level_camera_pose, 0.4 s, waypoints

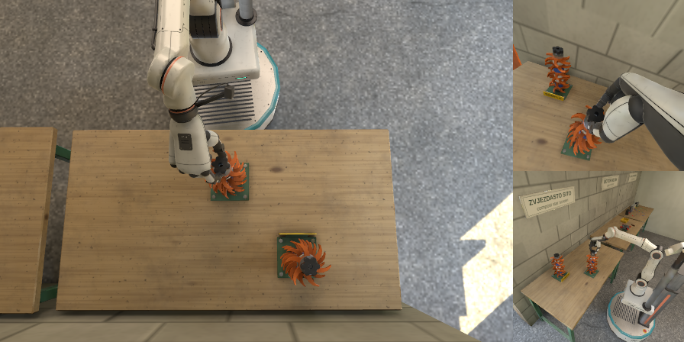R -103 890 174, 28 96 -5, -12 -1 -99, 20, tips 23 38 176, 22 94 178, 9 64 88, -14 61 79, -31 60 72. Base. Camera 1214, 0 98 17, 100 0 0
R474723293528596495488499401020t500500500i500500500m500500500r500500500l500500500 B500500500

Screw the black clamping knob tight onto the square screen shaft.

R474723293528596495488499401005t502514497i502486497r499502498l501500500
